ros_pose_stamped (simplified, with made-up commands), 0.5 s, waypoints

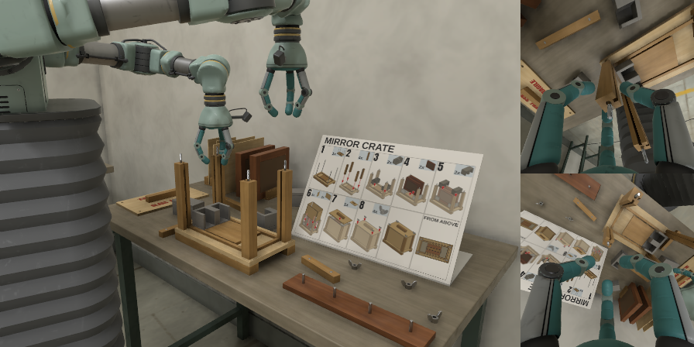R 596 -93 1160, 0 0 -100, -34 94 0, 41, tips 0 -28 146, 25 14 146, -25 14 147. L 509 148 1006, 0 0 -100, 33 -94 0, 42, tips 0 29 147, 25 -14 147, -25 -14 146. Base. Camera 132 -901 1261, 42 87 -26, 90 -44 -1
right_pose: {position: {x: 0.5961, y: -0.0928, z: 1.1603}, orientation: {x: -0.173, y: 0.985, z: 0.001, w: 0.002}}
right_gripper: {position: 0.0407}
right_thumb: {thumb_x: 0.0000, thumb_y: -0.0284, thumb_z: 0.1464}
right_index: {index_x: 0.0245, index_y: 0.0142, index_z: 0.1464}
right_middle: {middle_x: -0.0245, middle_y: 0.0142, middle_z: 0.1469}
left_pose: {position: {x: 0.5090, y: 0.1479, z: 1.0058}, orientation: {x: 0.986, y: 0.168, z: 0.001, w: 0.001}}
left_gripper: {position: 0.0417}
left_thumb: {thumb_x: 0.0000, thumb_y: 0.0293, thumb_z: 0.1470}
left_index: {index_x: 0.0251, index_y: -0.0143, index_z: 0.1468}
left_middle: {middle_x: -0.0246, middle_y: -0.0141, middle_z: 0.1464}
base: {forward: 0.0000, left: 0.0000, turn_left: 0.000}

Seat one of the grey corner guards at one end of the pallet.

right_pose: {position: {x: 0.5963, y: -0.0920, z: 1.1602}, orientation: {x: -0.173, y: 0.985, z: 0.000, w: 0.002}}
right_thumb: {thumb_x: 0.0000, thumb_y: -0.0285, thumb_z: 0.1464}
right_index: {index_x: 0.0246, index_y: 0.0144, index_z: 0.1463}
right_middle: {middle_x: -0.0248, middle_y: 0.0144, middle_z: 0.1470}
left_pose: {position: {x: 0.5096, y: 0.1474, z: 0.9797}, orientation: {x: 0.986, y: 0.168, z: 0.002, w: 0.001}}
left_gripper: {position: 0.0420}
left_thumb: {thumb_x: 0.0000, thumb_y: 0.0294, thumb_z: 0.1470}
left_index: {index_x: 0.0255, index_y: -0.0144, index_z: 0.1468}
left_middle: {middle_x: -0.0251, middle_y: -0.0143, middle_z: 0.1464}
base: {forward: -0.0003, left: -0.0001, turn_left: -0.001}
